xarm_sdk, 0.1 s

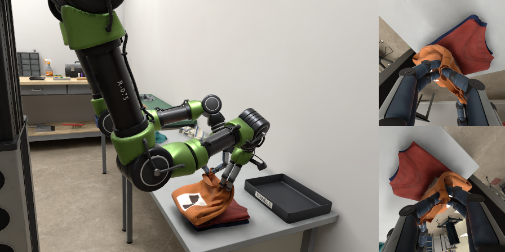R 508 -58 942, -32 12 -94, -74 -65 17, 0, tips 0 -7 142, 12 9 145, -12 9 145. L 508 56 943, -32 -11 -94, 74 -65 -18, 0, tips 0 7 142, 12 -10 145, -12 -9 145. Base. Camera 35 -779 1372, 40 88 -27, 91 -40 5
right.set_servo_cartesian([508.4, -57.8, 942.4, 169.5, 17.2, -51.8])
right.set_gripper_position(0)
right.move_thumb(0.0, -6.9, 142.2)
right.move_index(11.5, 9.1, 145.3)
right.move_middle(-11.5, 9.5, 145.0)
left.set_servo_cartesian([507.9, 56.0, 942.8, -169.3, 17.1, 52.1])
left.set_gripper_position(0)
left.move_thumb(0.0, 7.2, 142.0)
left.move_index(11.5, -10.0, 145.5)
left.move_middle(-11.5, -8.6, 144.8)
base.move(0.0, 0.0, 0.0)

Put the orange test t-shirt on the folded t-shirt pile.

right.set_servo_cartesian([534.6, -58.0, 902.7, 165.7, 17.9, -54.9])
right.move_thumb(0.0, 1.8, 138.2)
right.move_index(11.5, 0.7, 141.1)
right.move_middle(-11.5, 0.5, 141.0)
left.set_servo_cartesian([534.2, 56.2, 903.1, -165.6, 17.5, 55.2])
left.move_thumb(0.0, -0.8, 138.4)
left.move_index(11.5, -0.2, 141.4)
left.move_middle(-11.5, -0.8, 141.6)
